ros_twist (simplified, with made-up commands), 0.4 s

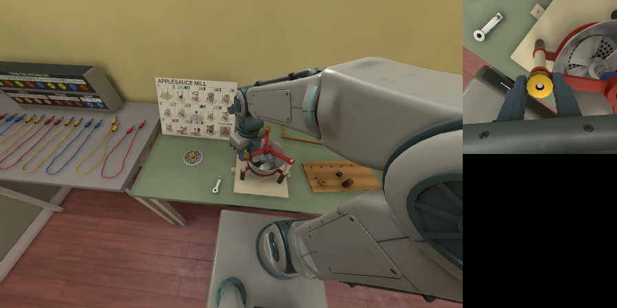R 323 147 200, 0 0 -100, 71 -70 0, 29. Base. Camera -4 159 651, 58 7 -81, 12 -99 0

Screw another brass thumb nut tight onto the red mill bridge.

twist: {linear: {x: 0.000, y: 0.000, z: 0.000}, angular: {x: 0.01, y: -0.01, z: -2.09}}
gripper: {position: 0.015}
cmd_vel: {linear: {x: 0.000, y: 0.000}, angular: {z: 0.000}}
